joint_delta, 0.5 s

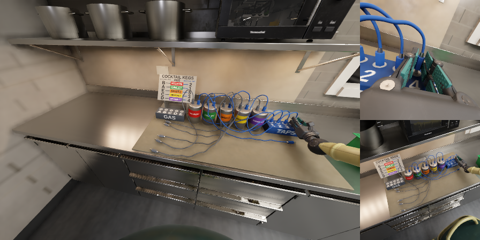R joints 119 72 32 90 -52 33 156, 887 -687 109, 100 -8 0, -8 -100 -1, 19. Torso joints 660. Base. Camera 135 11 603, 80 10 -59, 13 -99 0

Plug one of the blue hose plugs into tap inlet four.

R497500500498497494507482
